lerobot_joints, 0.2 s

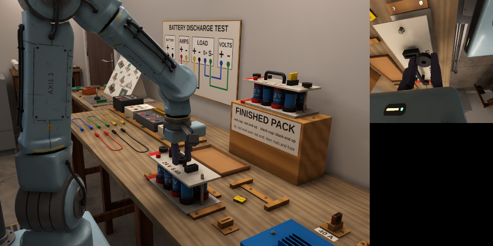R joints -54 0 -54 132 -14 55 -108, 366 5 135, 0 0 -100, -100 -7 0, 27. Torso joints 451. Camera -21 -648 467, 51 81 -29, 85 -53 0
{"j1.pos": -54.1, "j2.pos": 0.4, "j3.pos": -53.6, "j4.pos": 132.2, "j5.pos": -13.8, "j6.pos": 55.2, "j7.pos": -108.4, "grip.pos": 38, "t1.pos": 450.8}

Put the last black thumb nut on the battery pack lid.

{"j1.pos": -49.2, "j2.pos": 4.1, "j3.pos": -54.5, "j4.pos": 129.9, "j5.pos": -10.0, "j6.pos": 55.4, "j7.pos": -132.4, "grip.pos": 24, "t1.pos": 450.8}
